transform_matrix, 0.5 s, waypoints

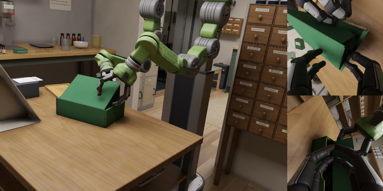R 558 14 967, 49 80 -36, 43 14 89, 0, tips 18 -8 147, 18 7 147, -18 2 144, -18 -11 147. L 636 76 967, 32 -42 -85, -52 67 -53, 63, tips 18 38 146, 18 -41 147, -18 -33 146, -18 34 146. Base. Camera 1289 774 1277, -75 -60 -30, -64 76 9
right matrix: -0.758 0.433 0.488 0.558 0.590 0.137 0.796 0.014 0.278 0.891 -0.359 0.967; gripper: 0.000; thumb: 0.018 -0.008 0.147; index: 0.018 0.007 0.147; middle: -0.018 0.002 0.144; ring: -0.018 -0.011 0.147
left matrix: -0.790 -0.521 0.324 0.636 -0.613 0.670 -0.418 0.076 0.000 -0.529 -0.849 0.967; gripper: 0.063; thumb: 0.018 0.038 0.146; index: 0.018 -0.041 0.147; middle: -0.018 -0.033 0.146; ring: -0.018 0.034 0.146
base: 0.000 0.000 0.000

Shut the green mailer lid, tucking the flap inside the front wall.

right matrix: -0.761 0.432 0.484 0.558 0.587 0.139 0.798 0.015 0.277 0.891 -0.360 0.961; thumb: 0.018 0.010 0.137; index: 0.018 -0.018 0.133; middle: -0.018 -0.016 0.134; ring: -0.018 0.015 0.133
left matrix: -0.792 -0.567 0.227 0.638 -0.610 0.737 -0.291 0.073 -0.002 -0.368 -0.930 0.955; gripper: 0.060; thumb: 0.018 0.041 0.146; index: 0.018 -0.036 0.147
